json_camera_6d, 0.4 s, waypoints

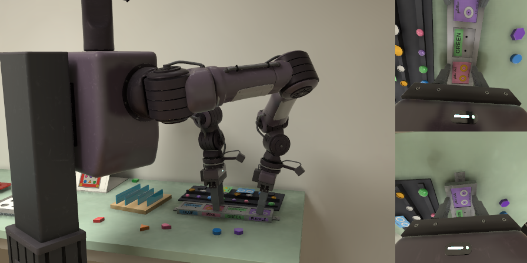R 197 235 1281, -19 96 19, -26 13 -96, 52. L 67 231 1316, 11 99 11, -29 14 -95, 52. Base. Camera 497, -1 -98 -18
{"right": {"position": [0.197, 0.235, 1.281], "rotation": [0.947, 0.231, -0.225, -0.259, 0.134, -0.956], "gripper": 0.052}, "left": {"position": [0.067, 0.231, 1.316], "rotation": [0.950, -0.074, -0.304, -0.293, 0.138, -0.946], "gripper": 0.052}, "base": [0.000, 0.000, 0.000]}

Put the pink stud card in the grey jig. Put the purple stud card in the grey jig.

{"right": {"position": [0.198, 0.228, 1.278], "rotation": [0.949, 0.219, -0.226, -0.260, 0.138, -0.956], "gripper": 0.052}, "left": {"position": [0.067, 0.223, 1.315], "rotation": [0.950, -0.073, -0.305, -0.293, 0.138, -0.946], "gripper": 0.052}, "base": [0.000, 0.000, 0.000]}
